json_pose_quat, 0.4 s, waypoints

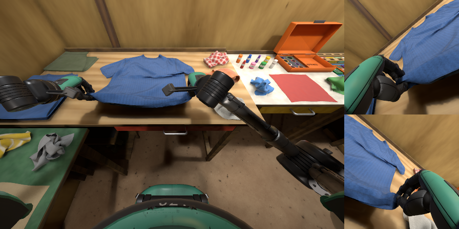R 486 -77 953, 29 -1 -96, 96 1 29, 0, tips 17 47 121, 20 59 126, 4 56 125, -13 52 122, -28 53 110. L 479 341 941, 27 1 -96, -96 -2 -27, 2, tips 18 -44 122, 22 -61 126, 4 -60 126, -13 -53 122, -28 -54 109. Base. Head 0 46. Camera 137 0 1278, 60 0 -80, 0 -100 0
{"right": {"position": [0.486, -0.077, 0.953], "rotation": [0.107, 0.696, 0.703, 0.102], "gripper": 0.000, "thumb": [0.017, 0.047, 0.121], "index": [0.020, 0.059, 0.126], "middle": [0.004, 0.056, 0.125], "ring": [-0.013, 0.052, 0.122], "little": [-0.028, 0.053, 0.110]}, "left": {"position": [0.479, 0.341, 0.941], "rotation": [0.099, -0.707, 0.693, -0.095], "gripper": 0.002, "thumb": [0.018, -0.044, 0.122], "index": [0.022, -0.061, 0.126], "middle": [0.004, -0.060, 0.126], "ring": [-0.013, -0.053, 0.122], "little": [-0.028, -0.054, 0.109]}, "base": [0.000, 0.000, 0.000], "head": [0.000, 0.798]}

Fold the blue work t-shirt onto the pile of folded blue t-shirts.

{"right": {"position": [0.486, -0.078, 0.952], "rotation": [0.108, 0.701, 0.698, 0.102], "thumb": [0.020, 0.069, 0.108], "index": [0.020, 0.039, 0.118], "middle": [0.005, 0.047, 0.120], "ring": [-0.013, 0.051, 0.122]}, "left": {"position": [0.482, 0.350, 0.950], "rotation": [0.104, -0.701, 0.699, -0.102], "gripper": 0.000, "thumb": [0.020, -0.070, 0.108], "index": [0.020, -0.039, 0.117], "middle": [0.005, -0.048, 0.121], "little": [-0.028, -0.055, 0.109]}, "head": [0.000, 0.796]}
